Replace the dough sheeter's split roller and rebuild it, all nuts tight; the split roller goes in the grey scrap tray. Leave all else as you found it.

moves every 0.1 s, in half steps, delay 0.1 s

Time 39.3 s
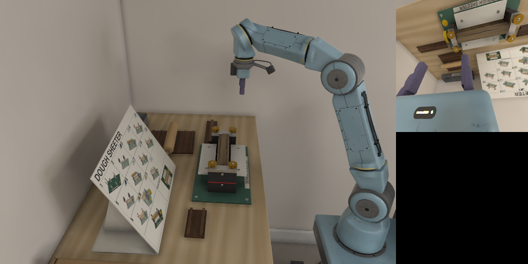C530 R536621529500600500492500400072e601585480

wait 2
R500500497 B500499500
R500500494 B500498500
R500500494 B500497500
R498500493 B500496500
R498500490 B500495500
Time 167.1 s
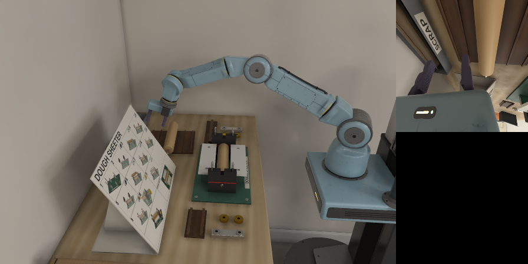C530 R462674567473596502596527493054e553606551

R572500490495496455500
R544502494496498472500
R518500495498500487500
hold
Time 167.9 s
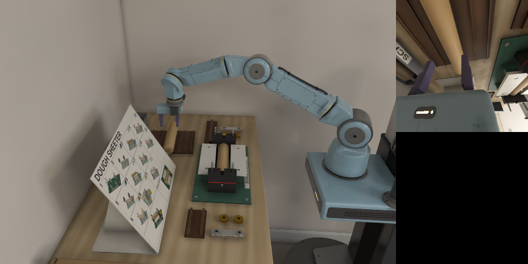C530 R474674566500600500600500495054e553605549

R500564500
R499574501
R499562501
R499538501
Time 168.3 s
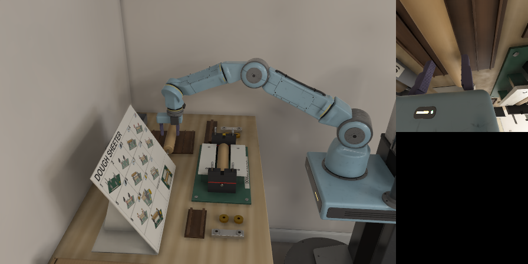C530 R474687566500600500600500495054e551610550

R497518500500500500479
R496502499
R493500499
hold
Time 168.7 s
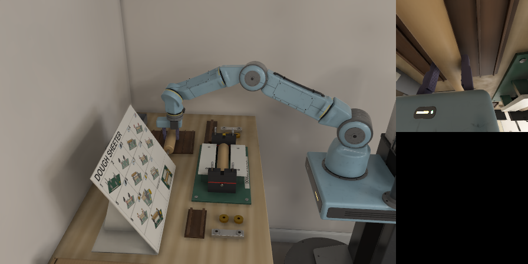C530 R474690566500600500600500495042e550613550

hold
hold
R504474501
R508444500
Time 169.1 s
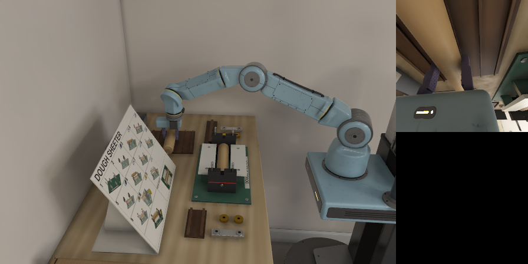C530 R473690566500600500600500495041e550613550

R515414498
R520396496
R525388493
R532396483
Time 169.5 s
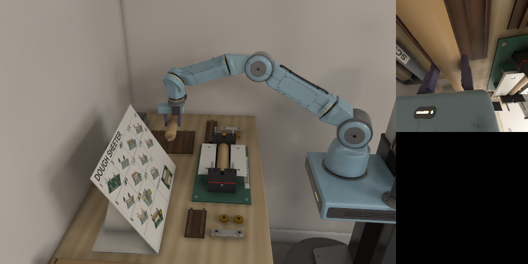C530 R477671565500600500600500495041e554603549

R546420461
R562442438
R570468423
R570488420
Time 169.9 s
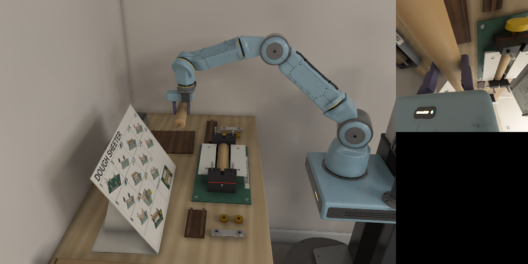C530 R488655555500600500600500495041e565586544

R571498419
R573498417500502500500
R573498415
R571498416500502500500
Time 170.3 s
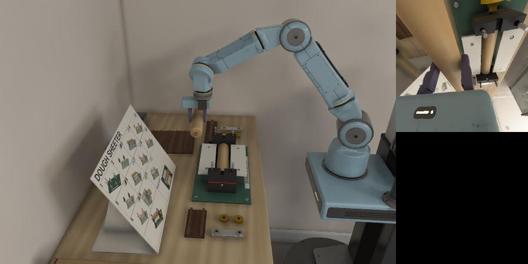C530 R504655537500600500600500494041e578572536

R570498418500502500500
R569502419500504500500
R563518425
R554536435500502500500
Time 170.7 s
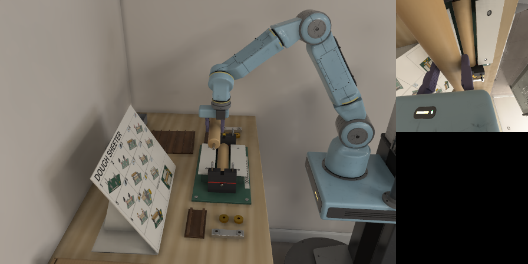C530 R520656519500600500600500492041e589563527

R531550463
R511552488
R500534500
R500510500
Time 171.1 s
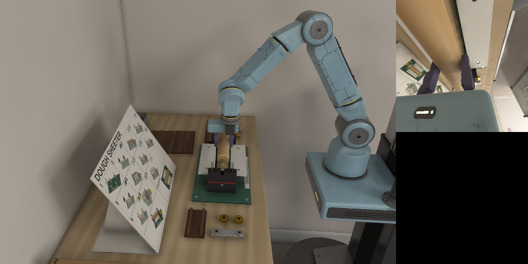C530 R525667512501600500600499491041e589563524

hold
hold
R499498499
R498500496500502503500
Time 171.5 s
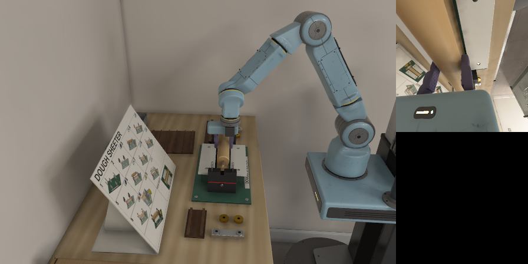C530 R525667512501600500600499491041e588564524

R498514496
R500526497500500500500
R500524500
R500518500
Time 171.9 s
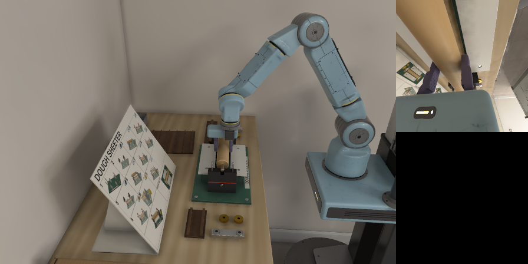C530 R525671511500600500600500491041e586565524

R500514500
R499512501
R499506501
hold
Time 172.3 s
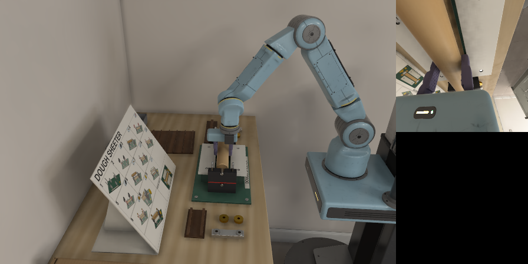C530 R525674511500600500600500491041e583566524

hold
R503500500500500500513
R506500500
R506498500
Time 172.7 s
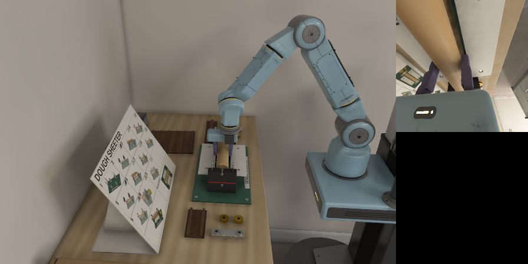C530 R525675511500600500600500491048e583566524

R507498498
R506498500
hold
hold
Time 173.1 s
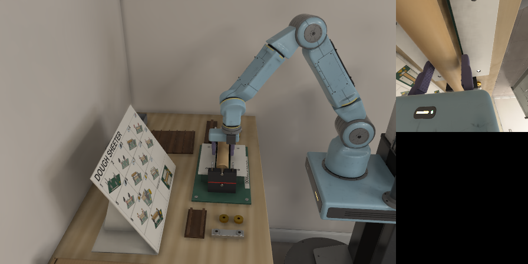C530 R527674511500600500600500491054e584566524

hold
R500464497500516500500
R499430489500532500500
R501420463501546501500
R500434435500554500481
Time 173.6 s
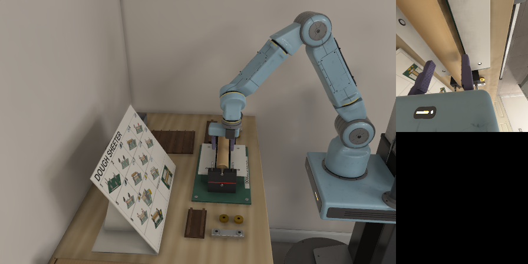C530 R527666510500600500598500479054e589563522

R503460408500548500500
R505488394500536500500
R503500384500530500500
R503502387500530500500
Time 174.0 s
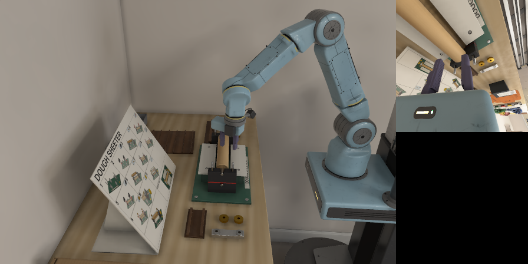C530 R527657491500600500585500447035e593561513

R505500385500530500500
R505500385500528500500
R505500388500528500500
R504500389499530501500
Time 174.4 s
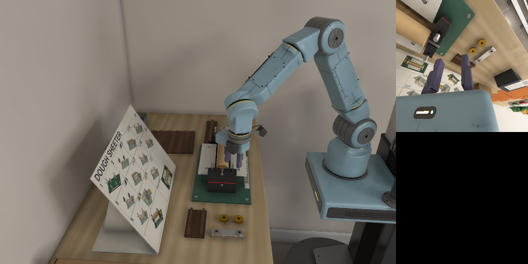C530 R528657465500600500570500429035e590564501

R502502385499530501500
R504508389500532500500e491532427
R501530395500544500500
R498558414499552501500
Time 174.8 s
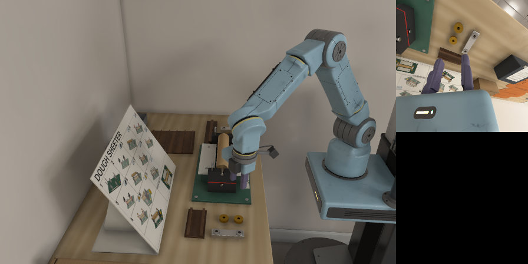C530 R529658441500600500552500414035e587570486

R492586447499558501500
R489600476500558500500
R490596493500552500500
R492580500499542501500
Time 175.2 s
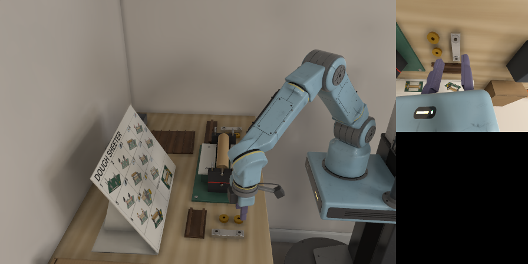C530 R528675427500600500512500401035e583581472

R497544503499524501500
hold
R500498500
R500498500500500500500
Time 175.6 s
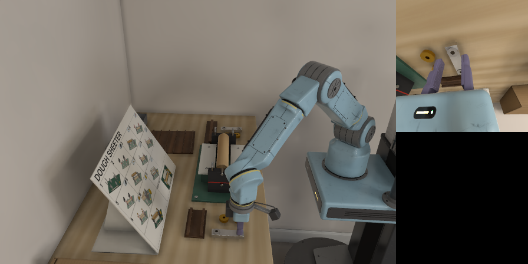C530 R527686428500600500491500400035e580586468

R500504500
R500530503
R500552506500498500500
R500542503
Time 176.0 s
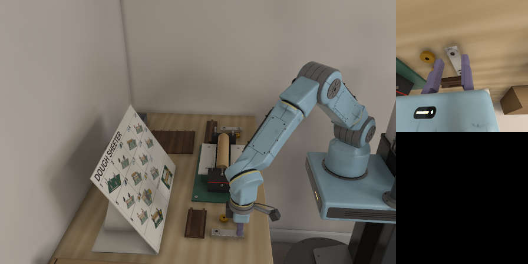C530 R527689428500600500491500400035e579588468

R501518501500500500492
R502502504
R500500508
R499500507
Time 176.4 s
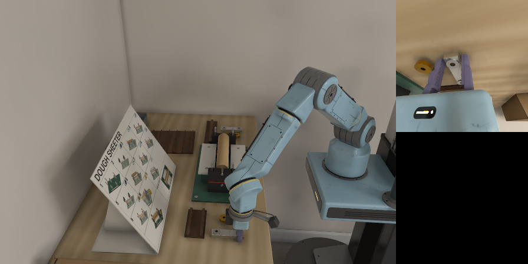C530 R528695429500600500492500400029e578590467

hold
hold
R500500500500500500488
hold
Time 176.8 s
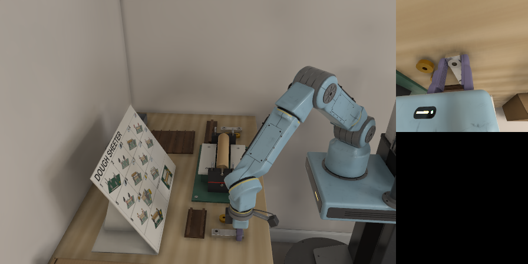C530 R527695430500600500492500400027e578590467

hold
hold
hold
R500500500500500500490
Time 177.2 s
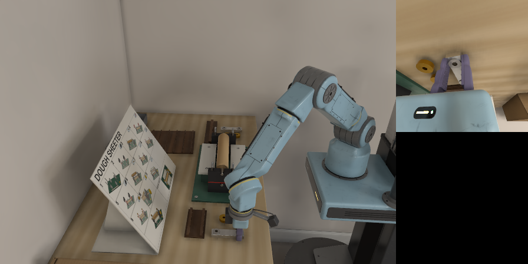C530 R527695430500600500492500400023e578590467

hold
hold
R500480500
R500456500
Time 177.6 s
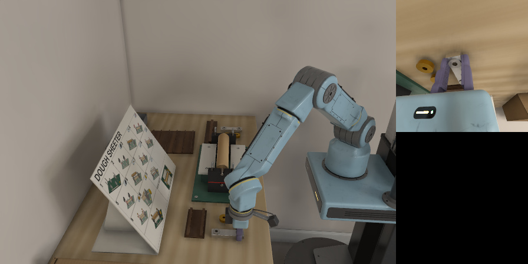C530 R527695430500600500492500400023e578590467

R500430500
R501412499
R500398500
R502398504
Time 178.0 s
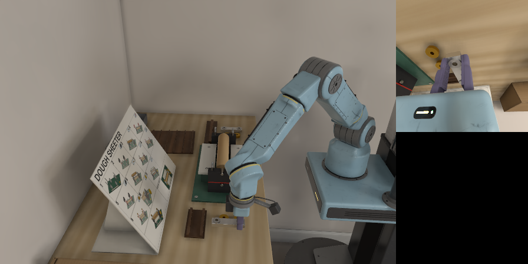C530 R527680429500600500492500400023e582583471

R499402516
R499408534
R498428561
R498450585
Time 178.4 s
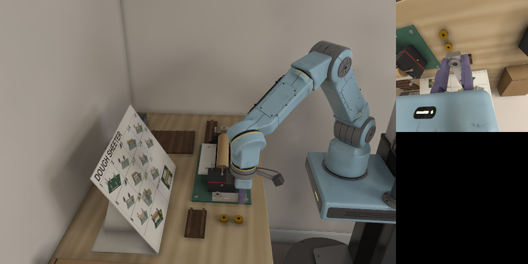C530 R527659433500600500492500400023e588574478

R496478596
R495494601
R496500605501502499500
R499500602
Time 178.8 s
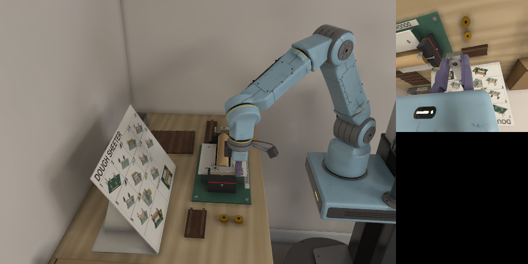C530 R526652454500600500492500400023e592566490

R497508598500500500500
R497520592
R498534558
R500544527
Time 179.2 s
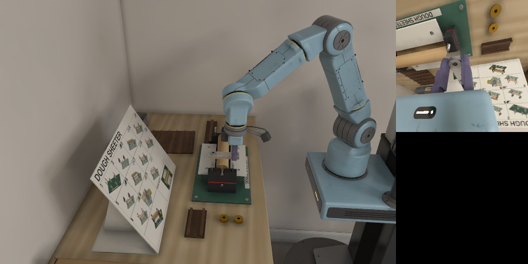C530 R526654475500600500492500400023e594563499

R499530507
R499510501
hold
hold
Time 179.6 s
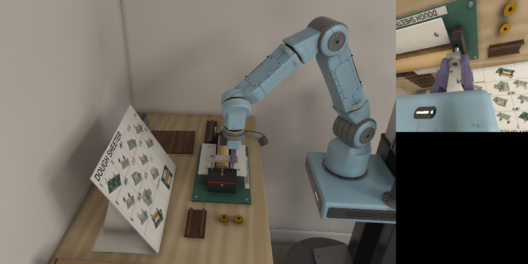C530 R526660479500600500491500400023e591564500

R500500500
R500504500
R501508499
R500510497
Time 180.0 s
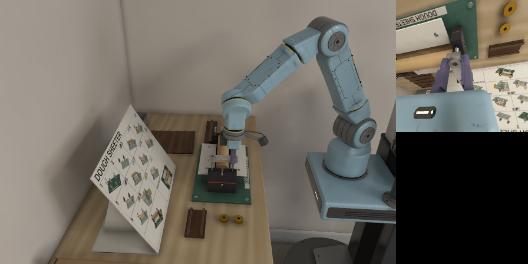C530 R526661479500600500491500400023e591564500

R499510499
R500512500
R500512500
R500512500
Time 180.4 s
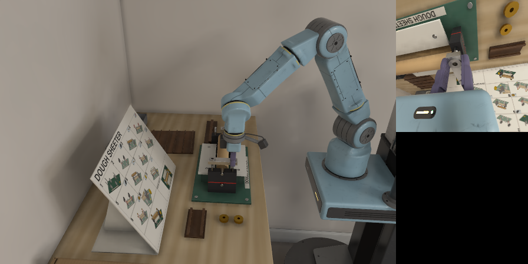C530 R526663479500600500491500400023e590565499

R500510500
R500510500
R500510500
R500510500
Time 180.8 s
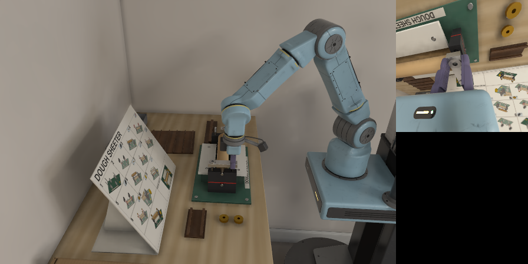C530 R526666479500600500491500400023e589565499

R500510500
R500510500
R500512500
R501514499
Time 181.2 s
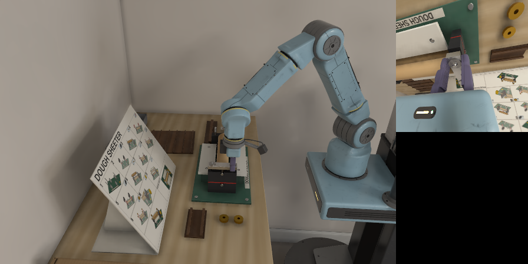C530 R525668479499600500491500400023e588566498

R501516499
R500514500
R500508500
R500500500
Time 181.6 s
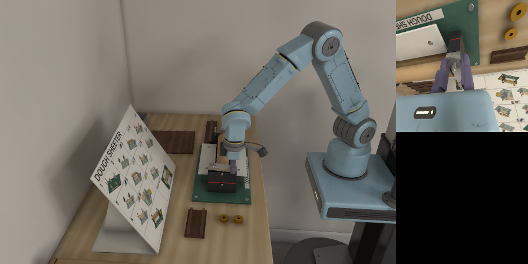C530 R526670478500600500491500400023e587567498

hold
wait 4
R500500500500500500511
hold
hold
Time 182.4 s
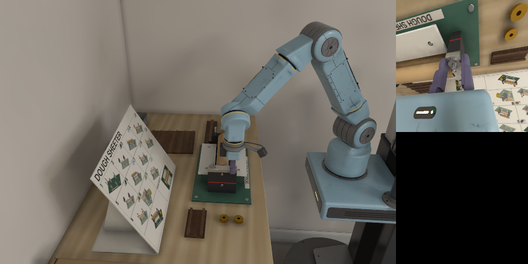C530 R526670478500600500491500400031e587567498

hold
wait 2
R500464494
R501432499
R507434534
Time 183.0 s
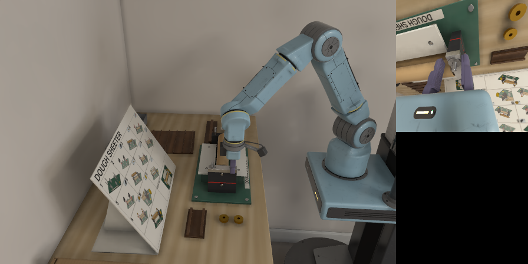C530 R525668478500600500491500400034e588566498

R512458576
R516482598
R519494610
R519500610
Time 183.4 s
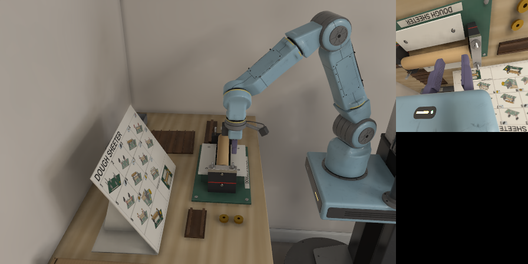C530 R528657492500600500491500400034e595561506

R519500612
R521500611
R518502611
R519500612
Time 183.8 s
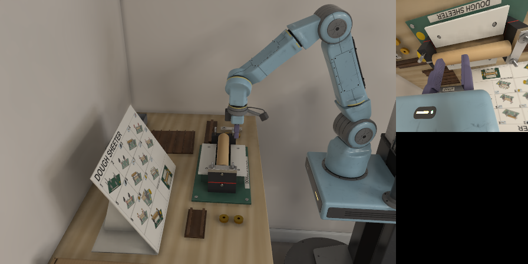C530 R532657516500600500491500400034e599558515

R521500611
R520500608
R518500608
R518500608
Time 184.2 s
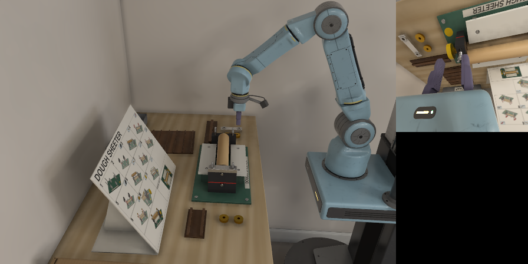C530 R536657541500600500491500400034e601557524

R518500608
R518500608
R518506608500500500500
R517528603
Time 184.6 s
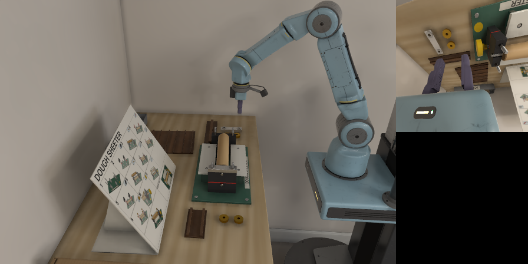C530 R540657566500600500492500400034e599559532

R514552586
R508580553
R503602527
R500600508
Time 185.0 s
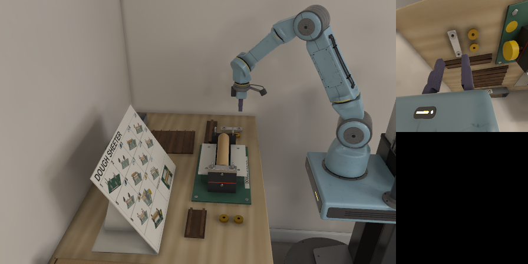C530 R543668584500600500491500400034e592564543

R500580500
R500546497
hold
hold
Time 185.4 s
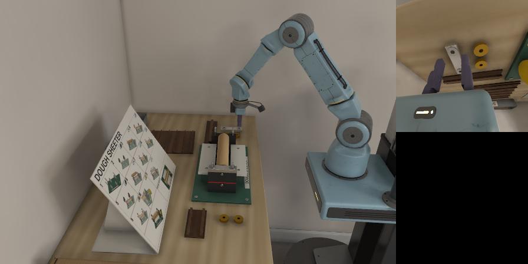C530 R543686585500600500492500400034e583572549

hold
R499532504
R500556508
R499544507
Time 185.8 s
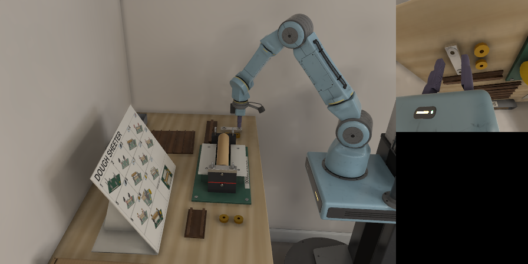C530 R543688586500600500491500400034e582573550

R499516501500500500493
R500502506
R500500508
R502500507
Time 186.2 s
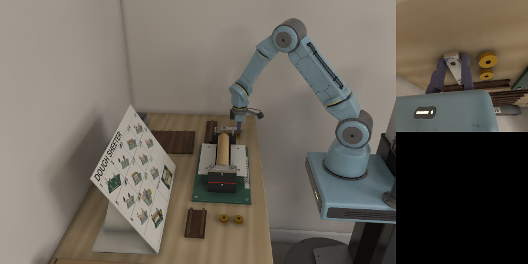C530 R543694587500600500491500400027e579577553

hold
hold
R500500500500500500488
hold
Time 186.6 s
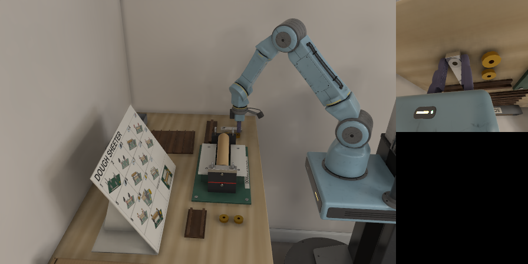C530 R543694588500600500491500400027e579577554

hold
hold
hold
hold
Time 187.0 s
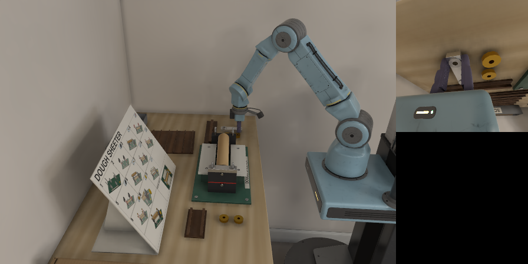C530 R543694588500600500491500400023e579577554

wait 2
R500478500
R500454500
R501428499
R500410500
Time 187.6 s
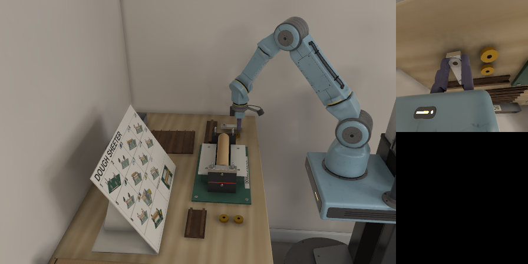C530 R543689588500600500491500400023e581574552

R499398499
R500396494
R496400480
R491410462
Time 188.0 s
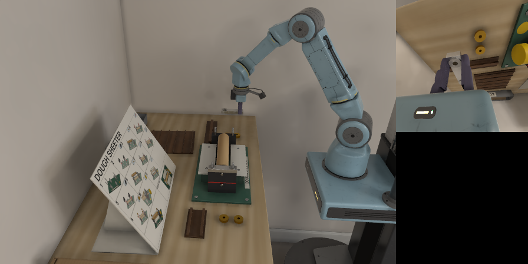C530 R543668587500600500491500400023e592565545

R482434437
R476458416
R476480402
R476494399
